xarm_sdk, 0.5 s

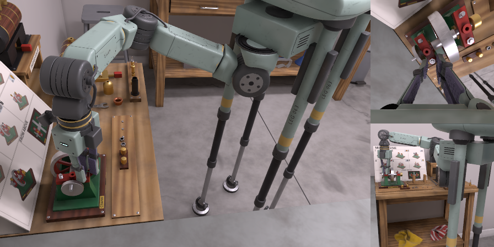R 775 -26 117, 0 0 -100, -89 -45 0, 19. Base. Camera 955 425 666, -56 -51 -65, -73 68 9
arm.set_servo_cartesian([775.3, -25.6, 116.5, 180.0, 0.0, -63.2])
arm.set_gripper_position(131)
base.move(0.0, 0.0, 0.0)

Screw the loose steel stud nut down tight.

arm.set_servo_cartesian([773.4, -27.6, 116.7, 180.0, 0.0, -32.8])
arm.set_gripper_position(74)
base.move(0.0, -0.1, 0.0)
